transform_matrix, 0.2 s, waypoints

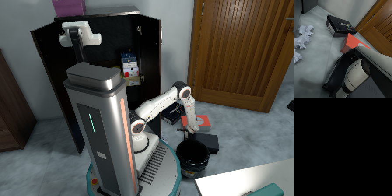R 565 -227 70, -5 -1 -100, 96 27 -5, 136, tips 24 -23 171, 30 156 172, 6 153 177, -17 152 172, -39 147 145. Base. Camera -602 -446 1315, 73 39 -56, 44 -90 -5
matrix: -0.269 0.962 -0.048 0.565 0.963 0.268 -0.010 -0.227 0.003 -0.049 -0.999 0.070; gripper: 0.136; thumb: 0.024 -0.023 0.171; index: 0.030 0.156 0.172; middle: 0.006 0.153 0.177; ring: -0.017 0.152 0.172; little: -0.039 0.147 0.145
base: 0.000 0.000 0.000

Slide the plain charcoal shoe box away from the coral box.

matrix: -0.271 0.962 -0.043 0.579 0.963 0.271 -0.006 -0.294 0.006 -0.043 -0.999 0.066; thumb: 0.012 -0.005 0.173; index: 0.030 0.139 0.177; middle: 0.007 0.135 0.179; ring: -0.017 0.143 0.174; little: -0.039 0.145 0.147
base: 0.001 0.000 0.001
